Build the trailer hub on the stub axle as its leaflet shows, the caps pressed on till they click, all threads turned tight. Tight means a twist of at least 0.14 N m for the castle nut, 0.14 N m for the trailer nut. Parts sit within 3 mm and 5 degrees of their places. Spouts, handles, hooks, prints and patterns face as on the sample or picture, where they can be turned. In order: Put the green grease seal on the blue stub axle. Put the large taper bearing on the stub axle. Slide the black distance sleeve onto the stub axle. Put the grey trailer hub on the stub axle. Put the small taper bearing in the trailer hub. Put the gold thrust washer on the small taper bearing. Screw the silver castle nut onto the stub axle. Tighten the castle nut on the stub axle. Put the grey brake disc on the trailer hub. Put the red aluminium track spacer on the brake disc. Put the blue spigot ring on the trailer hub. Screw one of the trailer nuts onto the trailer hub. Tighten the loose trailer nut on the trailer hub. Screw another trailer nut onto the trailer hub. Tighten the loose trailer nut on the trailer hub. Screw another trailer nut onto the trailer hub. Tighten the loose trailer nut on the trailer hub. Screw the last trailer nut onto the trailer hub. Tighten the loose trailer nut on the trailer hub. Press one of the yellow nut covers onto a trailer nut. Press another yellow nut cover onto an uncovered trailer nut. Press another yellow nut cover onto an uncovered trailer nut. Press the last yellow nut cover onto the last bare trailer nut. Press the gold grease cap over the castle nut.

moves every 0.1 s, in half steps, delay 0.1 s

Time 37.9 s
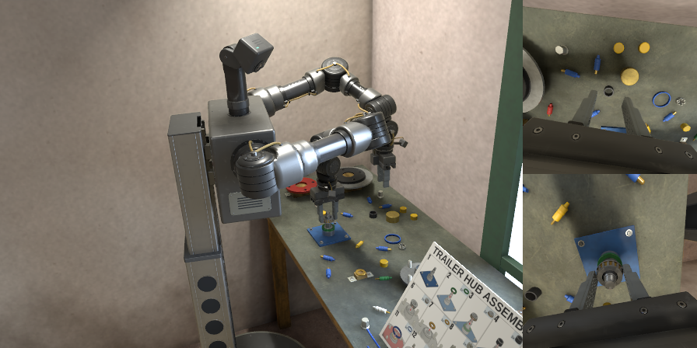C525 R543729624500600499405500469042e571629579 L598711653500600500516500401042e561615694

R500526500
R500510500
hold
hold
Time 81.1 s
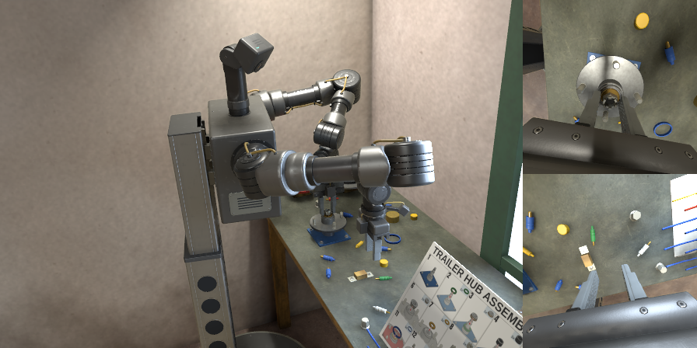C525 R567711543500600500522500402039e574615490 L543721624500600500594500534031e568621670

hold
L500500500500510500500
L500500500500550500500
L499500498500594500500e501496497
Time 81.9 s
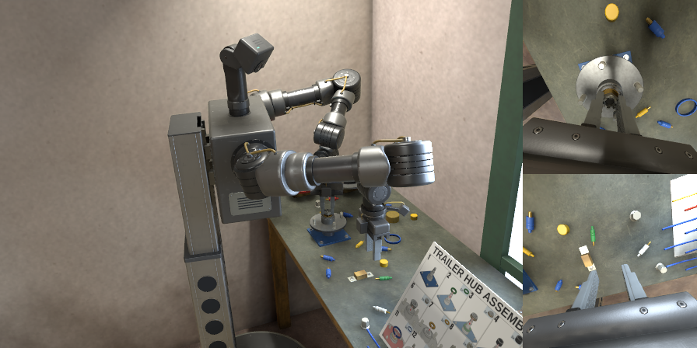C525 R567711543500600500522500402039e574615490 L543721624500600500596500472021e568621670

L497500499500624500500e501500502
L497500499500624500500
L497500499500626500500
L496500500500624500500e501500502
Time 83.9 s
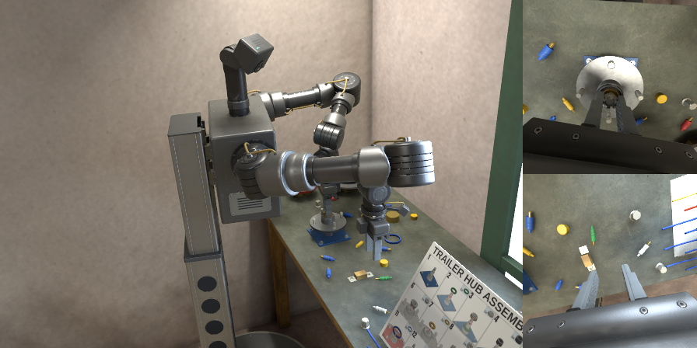C525 R567711543500600500522500402039e574615490 L543721624500600500499500600021e568624671

hold
hold
L500500500500498500510
L500500500500490500500
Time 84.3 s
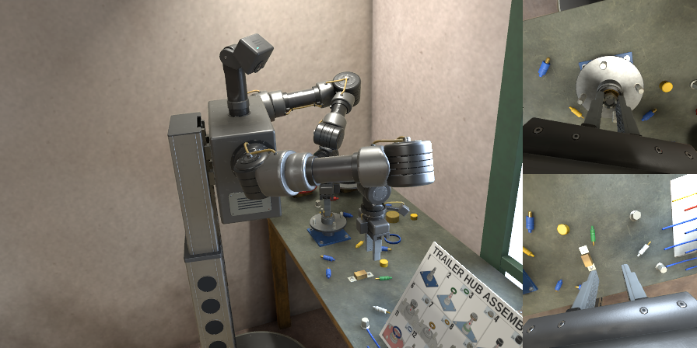C525 R567711543500600500522500402039e574615490 L543721624500600500513500599021e568623671

L500500500500450500500
L498500501500406500500
L498500501500382500500e500498500
L500500500500378500500
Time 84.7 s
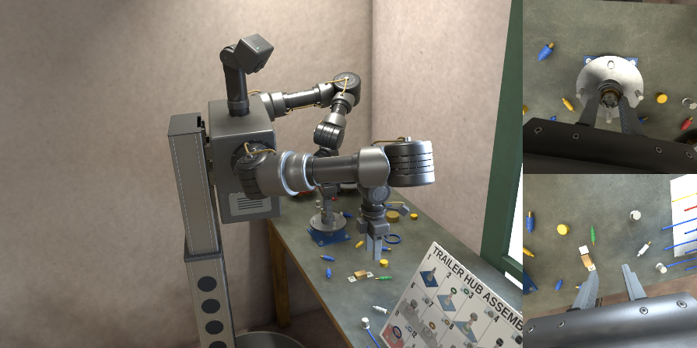C525 R567711543500600500522500402039e574615490 L543721624500600500479500598031e568624671

L500500500500378500500
L500498500500378500500e500492500
L500500500500378500500
L500500500500378500500
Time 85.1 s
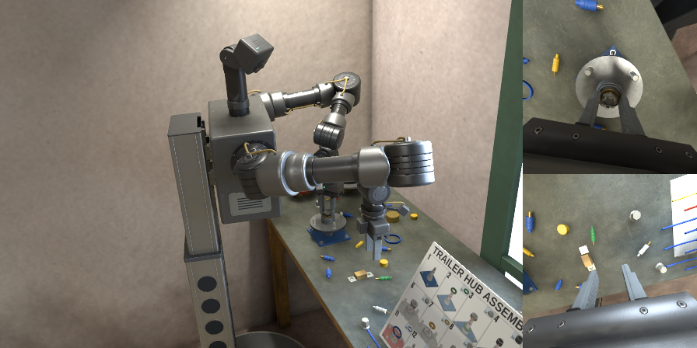C525 R567711543500600500522500402039e574615490 L543721624500600500412500548031e568623671

L500500500500378500500
L500498500500378500500e500494500
L500500500500378500500
L500500500500378500500
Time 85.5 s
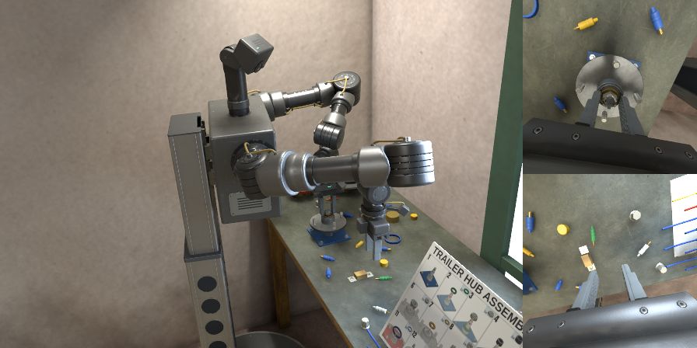C525 R567711543500600500522500402039e574615490 L543721624500600500407500463031e568623671

L498500501500378500500e499498494
L498500501500378500500
L500500500500378500500
L500500500500378500500
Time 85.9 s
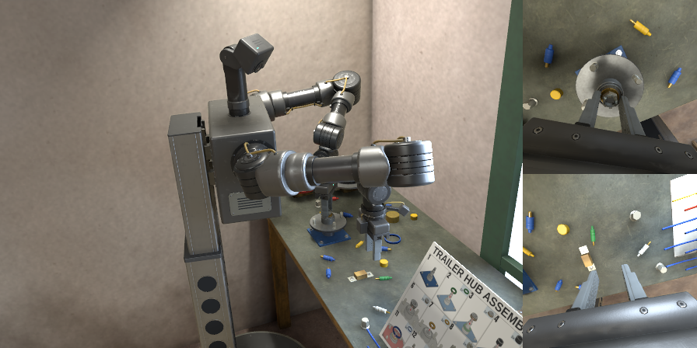C525 R567711543500600500522500402039e574615490 L543721624500600500468500405031e568622671

L500500500501378502500e500494496
L500500500501378502500
L500498500500378500500
L500500500500378500500
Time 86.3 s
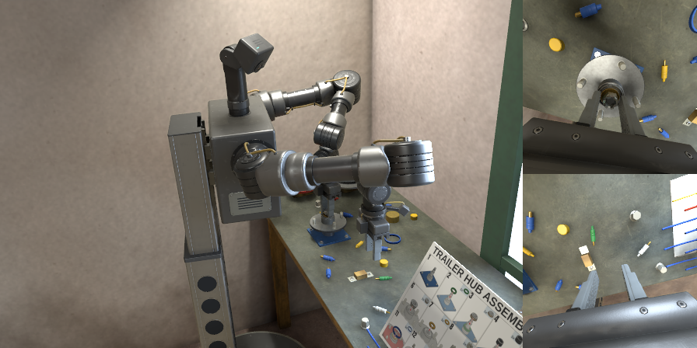C525 R567711543500600500522500402039e574615490 L543721624500600500552500415031e568622670

L500500500500378500500e500494496
L500500500500376500500
L500498500500378500500
L498500501500386500500
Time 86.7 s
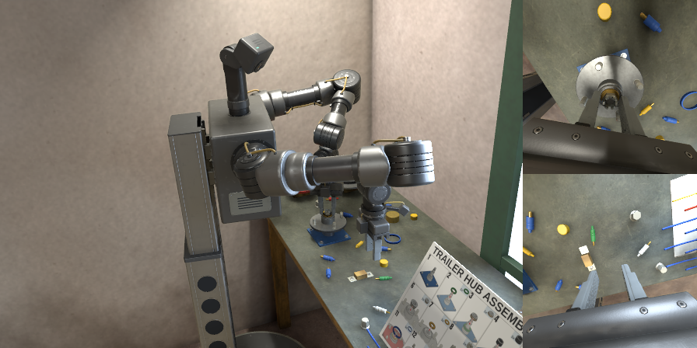C525 R567711543500600500522500402039e574615490 L543721624500600500599500484031e568621670

L498500501500424500500
L500500500500468500483
L500500500
L500500500500510500500
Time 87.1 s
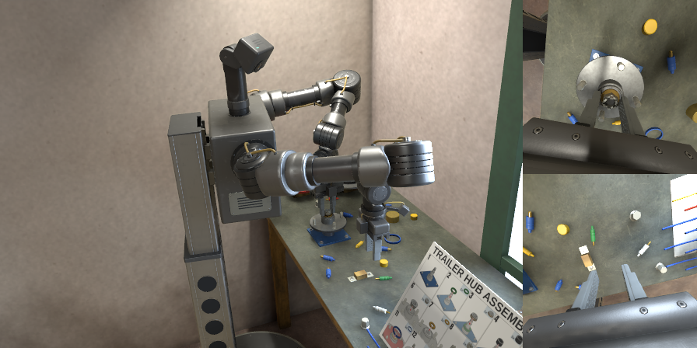C525 R567711543500600500522500402039e574615490 L543721624500600500592500539031e568621670

L500500500500550500500e499498498
L497500499500592500500
L497500499500616500500
L497500499501624502493e501502502
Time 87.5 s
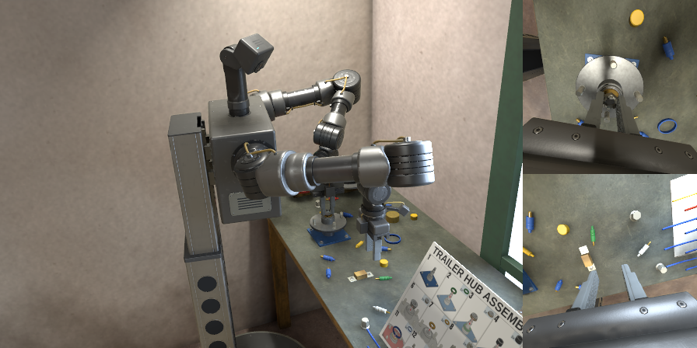C525 R567711543500600500522500402039e574615490 L543721624500600500600500508021e568621670

L497500499500624500500
L497500499500622500500e500496496
L497500499500624500500
L497500499500624500500
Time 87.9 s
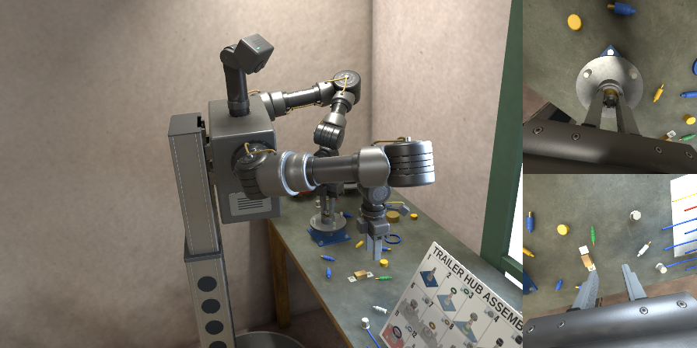C525 R567711543500600500522500402039e574615490 L543721624500600500570500428021e568622670

L497500499500624500500
L496500500500624500500
L497500502500624500500e499502498
L497500502500624500500
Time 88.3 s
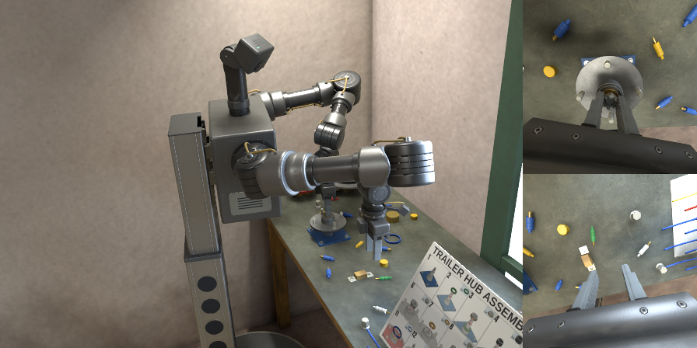C525 R567711543500600500522500402039e574615490 L543721624500600500490500401021e568623671

L497500502500624500500
L497500502500624500500e500498496
L497500502500624500500
L497500502500624500500
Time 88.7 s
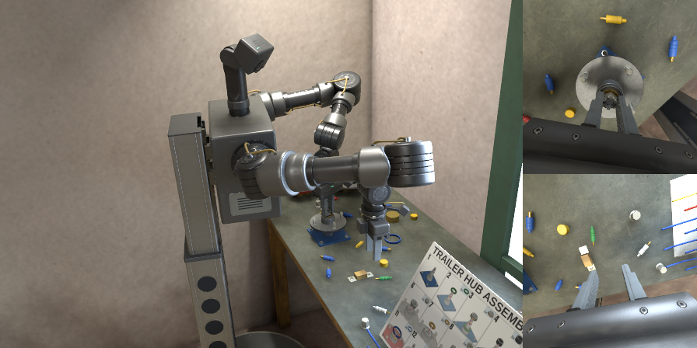C525 R567711543500600500522500402039e574615490 L543721624500600500417500445021e568623671

L497500502500624500500
L498500504500622500500
L499500503500624500500e499500498
L499500503500624500500
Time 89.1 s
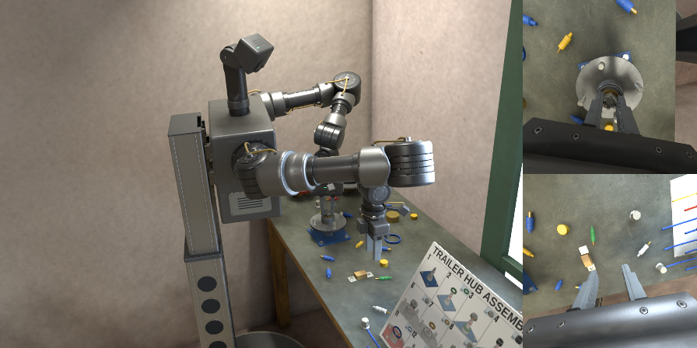C525 R567711543500600500522500402039e574615490 L543721624500600500404500529021e568623671

L499500503500624500500
L499500503500622500500
L499500503500624500500e500498500
L499500503500616500500
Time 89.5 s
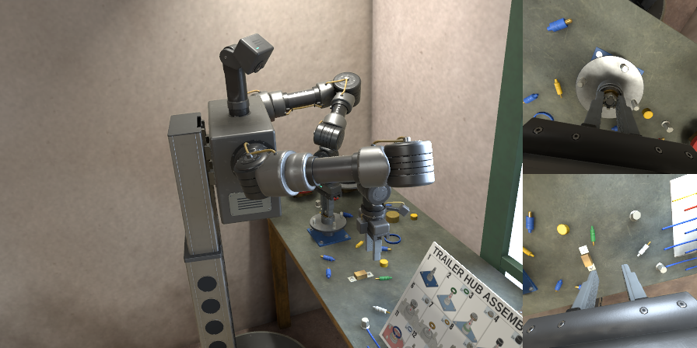C525 R567711543500600500522500402039e574615490 L543721624500600500461500592021e568624671

L498500501500574500500
L498500501500530500500
hold
hold
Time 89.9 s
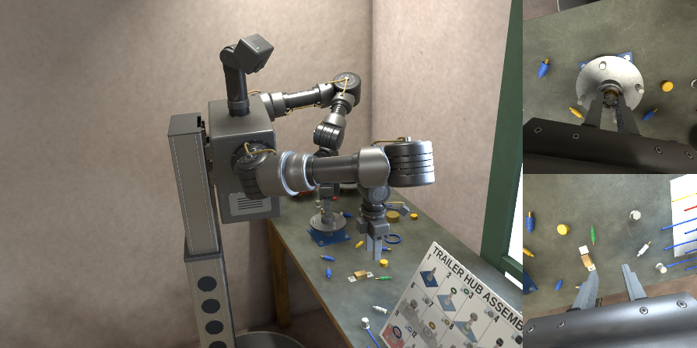C525 R567711543500600500522500402039e574615490 L543721624500600500515500599021e568624671

L500500500500498500510
L500500500500490500500
L500500500500450500500
L500500500500408500500
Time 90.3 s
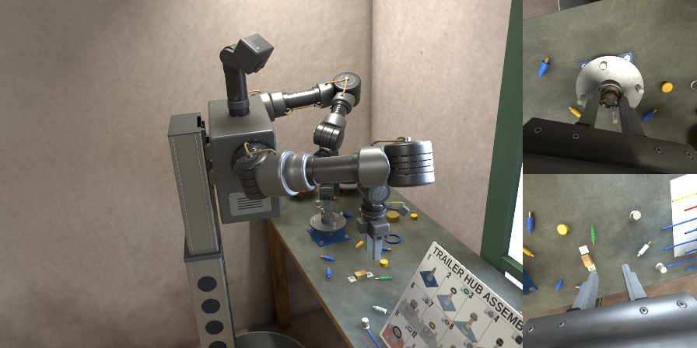C525 R567711543500600500522500402039e574615490 L543721624500600500509500600031e568624671

L500500500500384500500e500496500
L500500500500380500500
L500498500500378500500
L498498501500376500500e499496498
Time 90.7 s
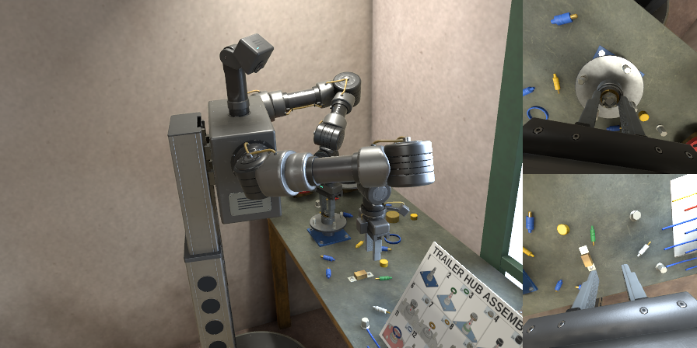C525 R567711543500600500522500402039e574615490 L543721624500600500434500575031e568624671

L498500501500378500500
L500500500499380498500
L500500500500378500500e499496498
L500500500500378500500
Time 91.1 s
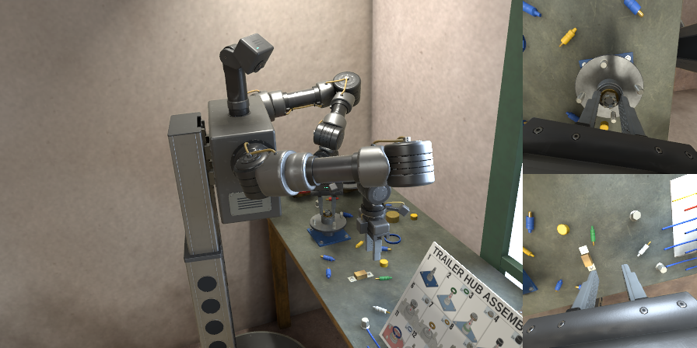C525 R567711543500600500522500402039e574615490 L543721624500600500400500498031e568623671

L500500500500378500500
L500500500500378500500
L500500500500376500500e500494496
L500500500500378500500
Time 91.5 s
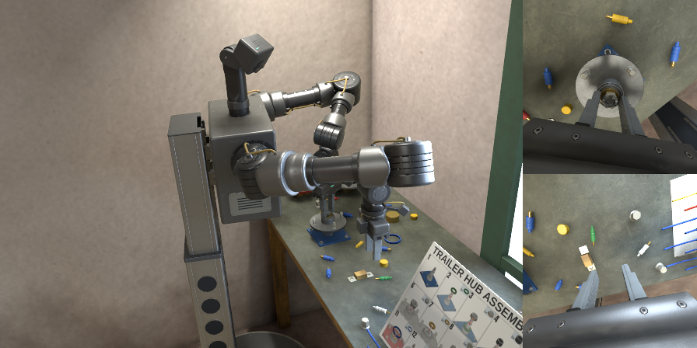C525 R567711543500600500522500402039e574615490 L543721624500600500437500422031e568623671

L500500500500378500500
L500500500500378500500
L500498500500378500500
L498498501500378500500e500494496
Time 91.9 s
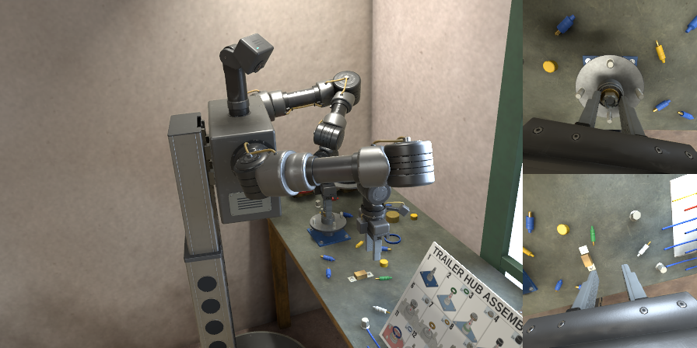C525 R567711543500600500522500402039e574615490 L543721624500600500519500402031e568623671

L498500501501380502500
L500500500501378502500
L500500500500378500500e500496500
L500500500500378500500
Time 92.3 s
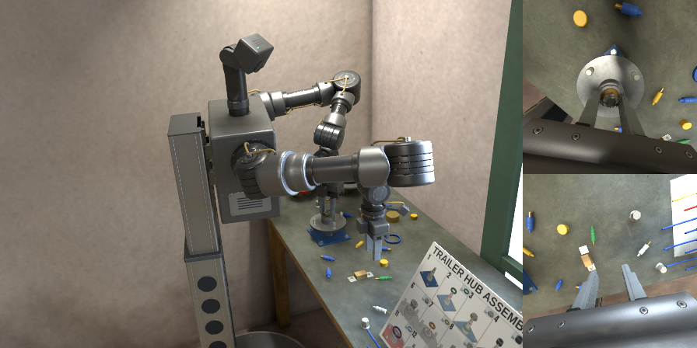C525 R567711543500600500522500402039e574615490 L543721624500600500587500451031e568622671

L500500500500378500500
L500500500500384500500
L500500500500424500500e500494496
L500500500500468500483
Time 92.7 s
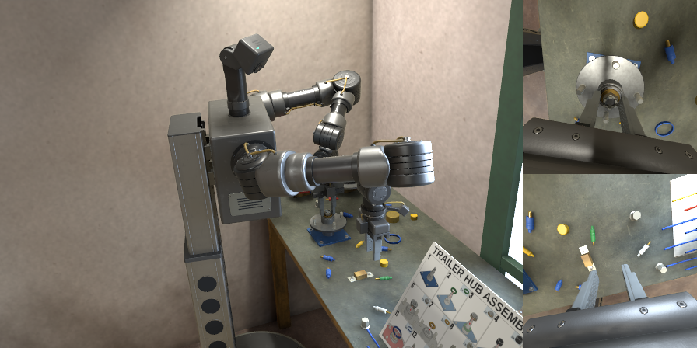C525 R567711543500600500522500402039e574615490 L543721624500600500595500531031e568622670

hold
L498500501500508500500
L498500501500546500500
L498500501500586500500
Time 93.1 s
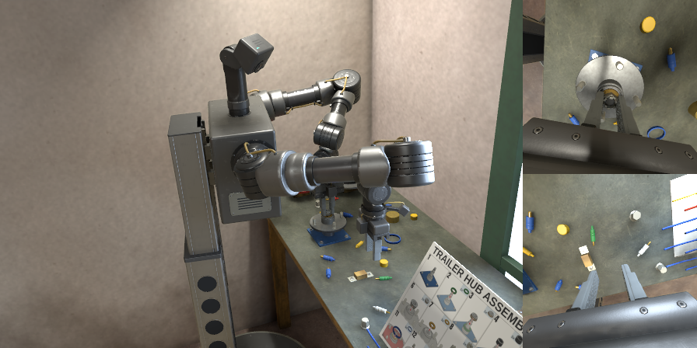C525 R567711543500600500522500402039e574615490 L543721624500600500595500532021e568621670

L498500501500606500493
L498500501500612500500
L498500501500612500500e500498500
L498500501500612500500
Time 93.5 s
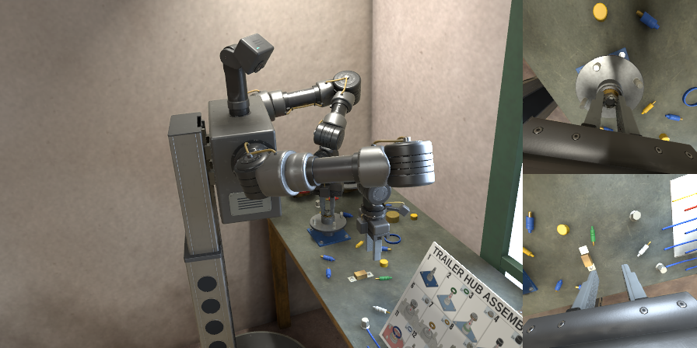C525 R567711543500600500522500402039e574615490 L543721624500600500591500459021e568622671

L498500501500614500500
L498500501500612500500
L498500501500612500500e499500494
L498500501500612500500
